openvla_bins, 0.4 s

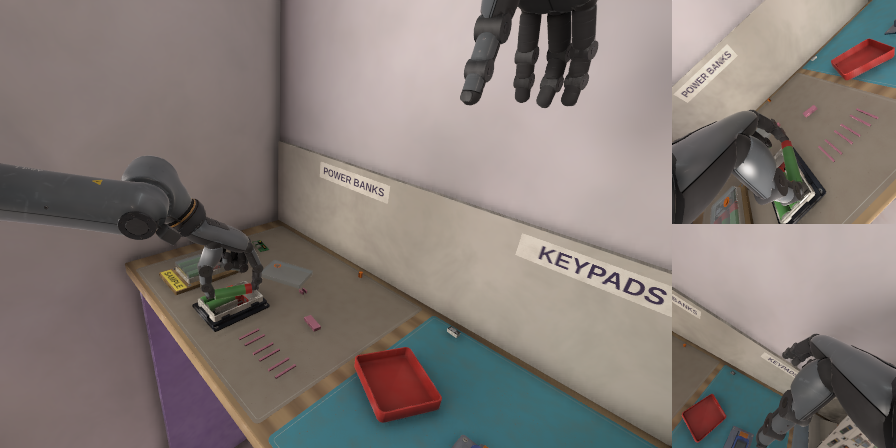R 165 -129 347, -7 91 41, 79 -20 58, 96, tips 17 -13 122, 29 106 124, 6 107 125, -18 107 121. L -186 110 643, -6 91 40, -84 17 -52, 39, tips 17 -10 123, 27 -85 125, 6 -45 64, -14 -43 57. Camera 457, 7 -91 -42

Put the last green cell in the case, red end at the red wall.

128 128 128 128 128 128 255 128 128 128 128 128 128 128 128 128 128 128 128 119 126 137 131 78 106 62 128 128 128 128 128 128 128 128 128 128 128 128
